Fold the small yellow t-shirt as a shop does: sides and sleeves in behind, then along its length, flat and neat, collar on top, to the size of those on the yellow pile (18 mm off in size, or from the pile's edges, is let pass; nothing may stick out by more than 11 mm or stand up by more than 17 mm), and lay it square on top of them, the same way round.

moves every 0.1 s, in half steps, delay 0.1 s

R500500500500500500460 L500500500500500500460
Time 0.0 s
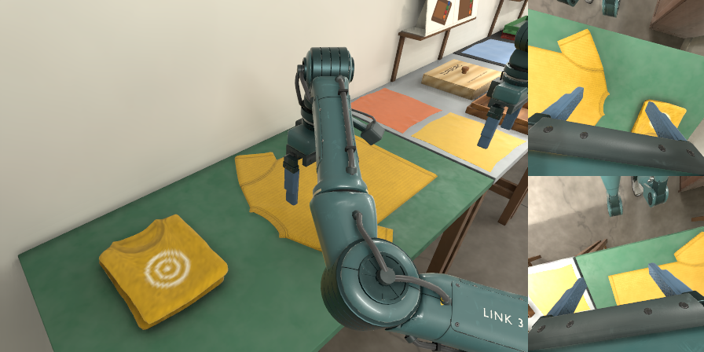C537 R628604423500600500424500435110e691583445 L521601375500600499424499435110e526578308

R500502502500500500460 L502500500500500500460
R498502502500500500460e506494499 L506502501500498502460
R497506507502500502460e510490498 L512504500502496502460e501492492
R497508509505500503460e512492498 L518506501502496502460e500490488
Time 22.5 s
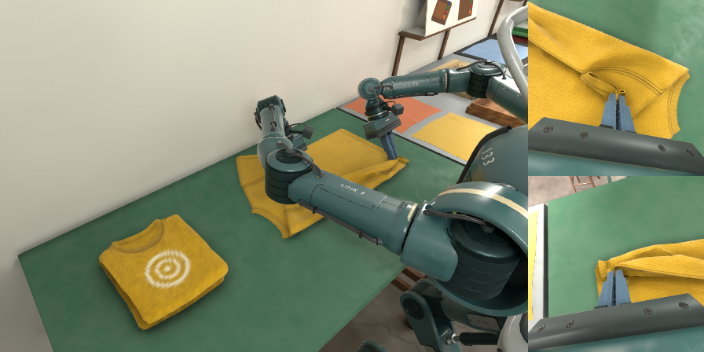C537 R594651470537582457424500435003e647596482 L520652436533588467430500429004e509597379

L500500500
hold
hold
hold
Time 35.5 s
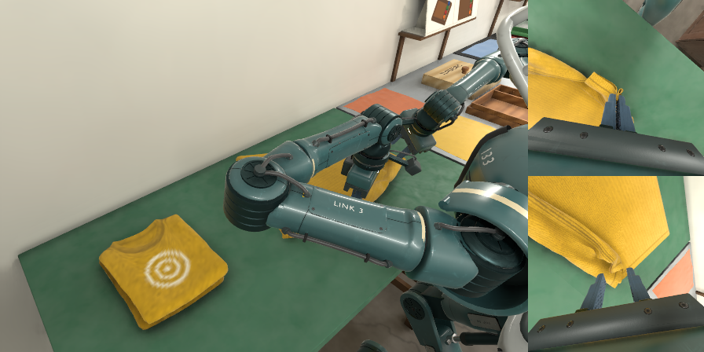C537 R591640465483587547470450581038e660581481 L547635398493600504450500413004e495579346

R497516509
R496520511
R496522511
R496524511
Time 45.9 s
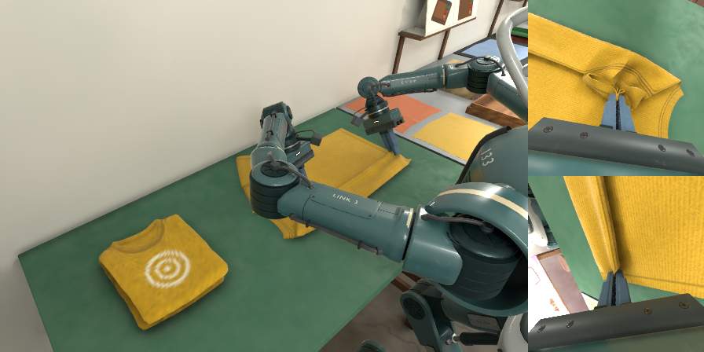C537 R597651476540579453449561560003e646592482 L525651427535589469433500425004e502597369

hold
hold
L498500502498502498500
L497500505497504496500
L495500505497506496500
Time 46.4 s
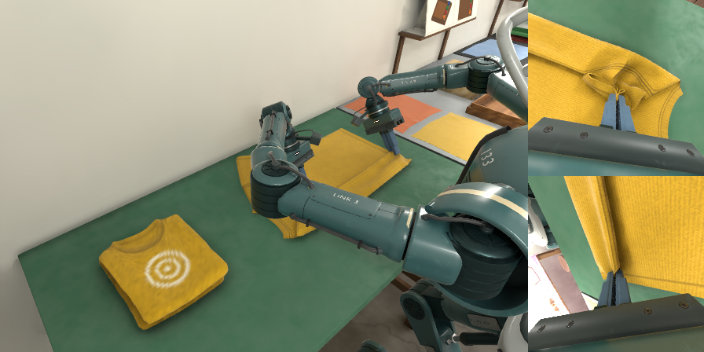C537 R597651476540579453449561560003e646592482 L524651428535588468433500426004e503597371

L493500505497506496500
L493500507495508497500
L491500509495508495500
L489500510495508495500
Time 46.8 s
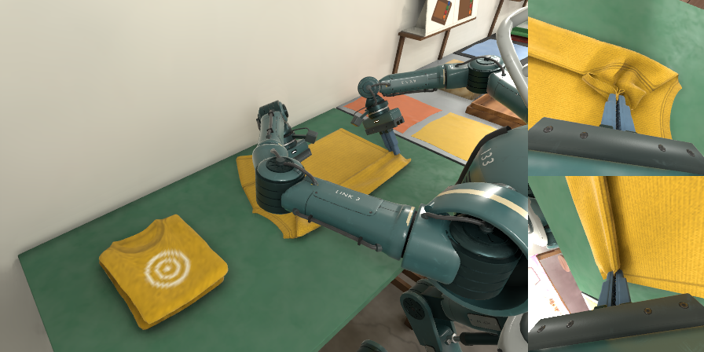C537 R597651476540579453449561560003e646592482 L523651429536586463429500430004e506597375

L489502510495508497500
L491502507495508497500
L493500507495508497500
L493500505495506497500
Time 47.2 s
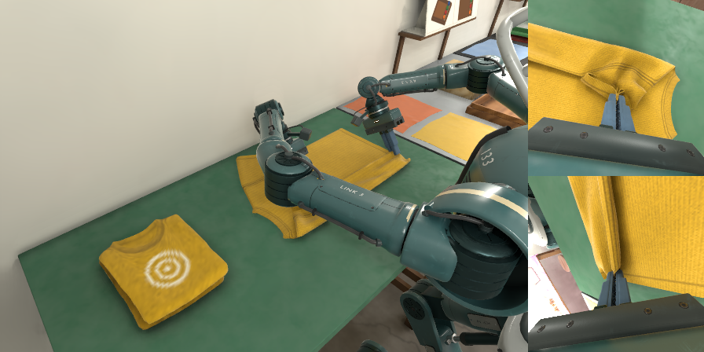C537 R597651476540579453449561560003e646592482 L520651431537583458425500434004e510598380

L497500505
L496500503498502498500
hold
hold
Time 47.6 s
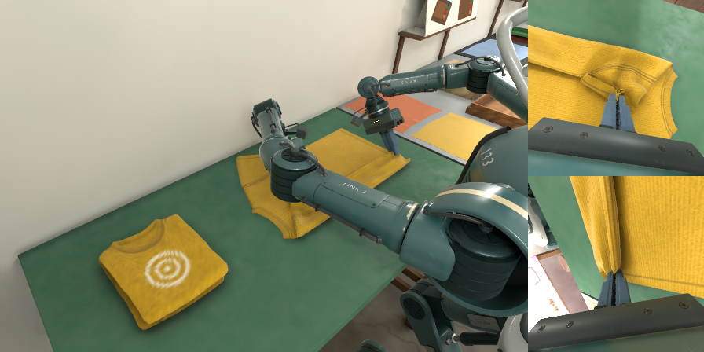C537 R597651476539579453449561560003e646592482 L520651432537582456424500435004e512598382

hold
hold
hold
R500500500500500500517 L500500500500500500526
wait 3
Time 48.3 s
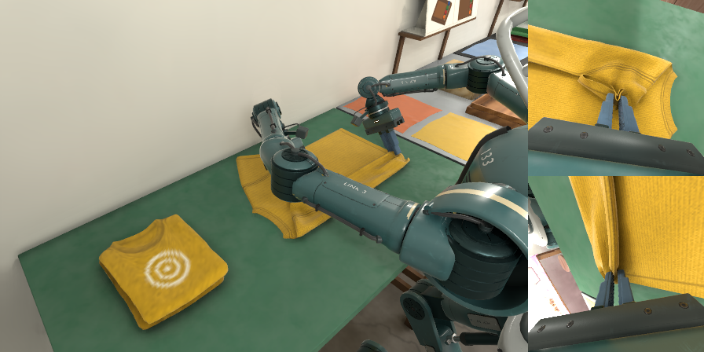C537 R597651476539579453449561560018e646592482 L520651432537582456424500435020e512598382

hold
hold
hold
R498498502 L500500502
L498500502
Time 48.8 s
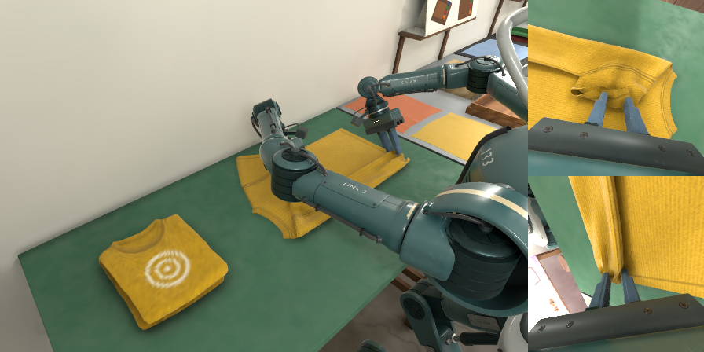C537 R597651476540579453449561560020e646592482 L520651432537582456424500435030e512598382

R498496502 L497500505
R496496503 L497500505
R495496505 L497498505502500502500
R495496507502500502500 L495496507
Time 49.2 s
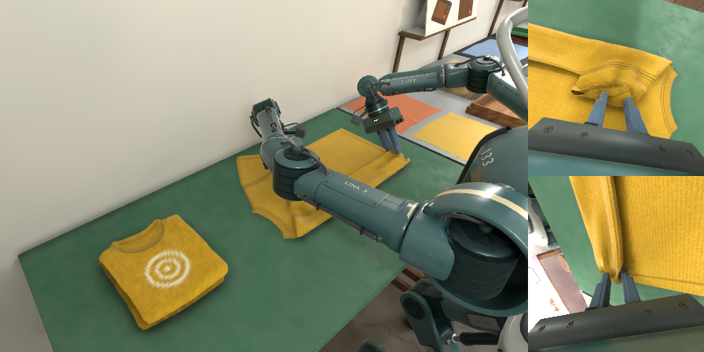C537 R597650477539579453449561560020e645592481 L519651433537582456424500435030e513598383

R492494511505500503500 L491494509505500503500
R488492516507500505500 L490492514507500505500
R483490519507500507500 L484490517509500507500
R481488521509500507500 L483488519511500508500
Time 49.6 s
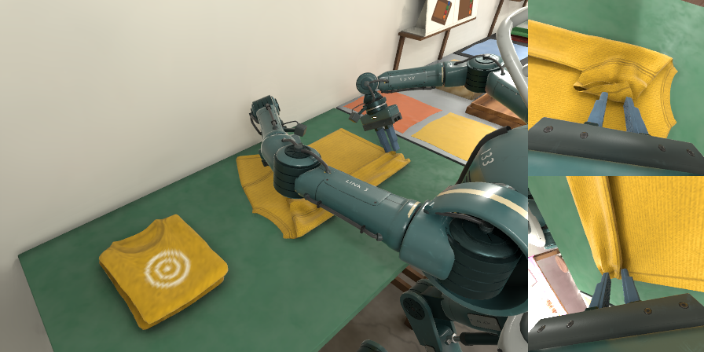C537 R594649480537582457447557563020e644590481 L517649435534585460424500435030e513597384

R479484523511500508500e493478497 L483486521512500510500
R478480526512500510500 L483482519514500512500
R478478526514500512500 L485478519514500512500
R479478523514498514500 L486476516516500514500
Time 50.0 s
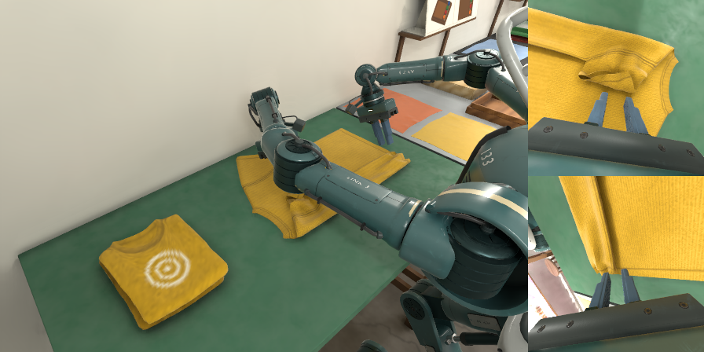C537 R590645485532587463444549567020e643586481 L513646439528590468424500435030e512593383

R481476523514498514500 L490474514516500514500
R483474521514500512500 L491470509516500514500
R483474519514500512500 L493472509514500512500e486470478
R484476517514500512500 L493474507514500510500e487472482
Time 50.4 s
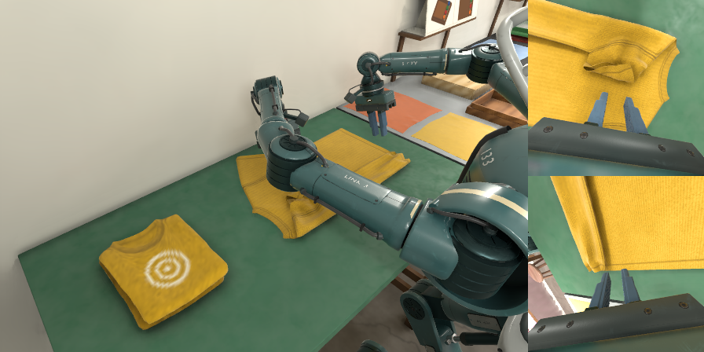C537 R586640489523593473439536571020e644583481 L511641442518596479424500436030e509588378

R488478516514500510500 L495474505512500510500
R490480512509500509500 L496476503511500508500
R491484509507500507500 L499482504509500509500
R493488509507500505500 L498486502507500505500
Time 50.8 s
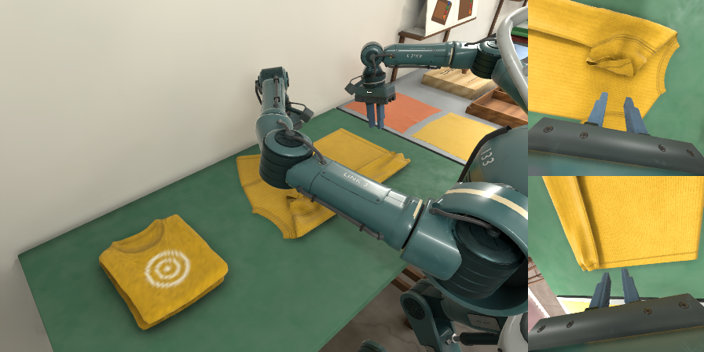C537 R583635492516597481437525574020e646580480 L510635443512598487424501436030e506584375

R495492507505500503500 L498490502505500503500
hold
R498498500
hold
